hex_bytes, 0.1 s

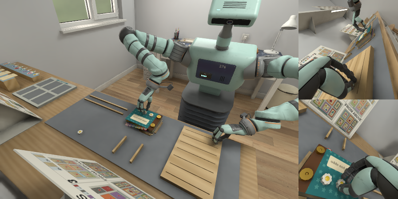R -13 459 551, 0 100 0, -78 0 -62, 11, tips 13 28 105, 20 51 106, 5 51 105. L 283 487 389, -41 91 -5, 91 41 8, 0, tips 12 -37 100, 20 -40 103, 3 -36 103. Base. Camera 1345, 1 58 81, 100 -2 0

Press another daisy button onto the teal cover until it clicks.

800800800800800800B12800800800800800800800800800800800800800800800FFF800800800800800800800800800800800800
